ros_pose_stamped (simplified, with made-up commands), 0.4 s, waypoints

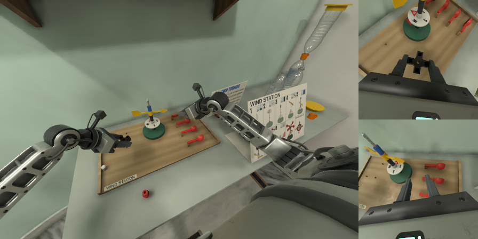R 519 -255 170, 72 25 -65, 33 -94 0, 35. L 502 42 130, 30 -57 -76, -88 -47 0, 52. Base. Head -26 43. Camera 115 -36 548, 66 -32 -68, -43 -90 0
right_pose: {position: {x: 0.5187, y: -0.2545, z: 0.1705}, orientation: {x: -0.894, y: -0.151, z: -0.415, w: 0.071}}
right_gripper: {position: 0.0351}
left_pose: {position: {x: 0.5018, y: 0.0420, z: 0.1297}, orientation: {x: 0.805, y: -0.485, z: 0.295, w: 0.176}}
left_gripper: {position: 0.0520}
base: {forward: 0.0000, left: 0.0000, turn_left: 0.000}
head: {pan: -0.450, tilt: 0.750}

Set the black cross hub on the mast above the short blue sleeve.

left_pose: {position: {x: 0.5482, y: -0.0245, z: 0.2008}, orientation: {x: 0.898, y: -0.274, z: 0.329, w: 0.101}}
left_gripper: {position: 0.0419}
base: {forward: -0.0001, left: 0.0000, turn_left: 0.000}
